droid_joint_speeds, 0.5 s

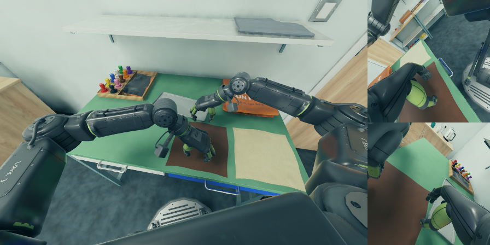R joints 71 60 -72 109 94 -59 -21, 451 -185 70, 0 1 -100, 42 91 1, 51, tips 14 14 125, 23 79 125, 6 80 125, -10 40 66, -21 39 60. L joints 78 14 -85 110 92 -61 -22, 281 -110 65, 1 0 -100, 42 91 0, 50, tips 15 -14 124, 24 -80 125, 7 -80 125, -10 -40 66, -21 -39 59. Torso joints 336. Base. Head -12 50. Camera 93 -21 501, 63 -13 -77, -21 -98 0

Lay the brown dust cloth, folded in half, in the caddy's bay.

[0.00, 0.02, 0.00, 0.01, 0.01, 0.01, -0.01, 0.47, 0.000, 0.000, 0.000, 0.000, 0.000, 0.000, 0.000, 0.000, 0.000, 0.000, 0.000, 0.000, 0.000, 0.000, 0.000, 0.00, -0.01, 0.00, 0.00, -0.01, 0.00, 0.02, 0.48, 0.000, 0.000, 0.000, 0.000, 0.000, 0.000, 0.000, 0.000, 0.000, 0.000, 0.000, 0.000, 0.000, 0.000, 0.000, 0.000, -0.014, -0.010, -0.004, 0.00, 0.00]
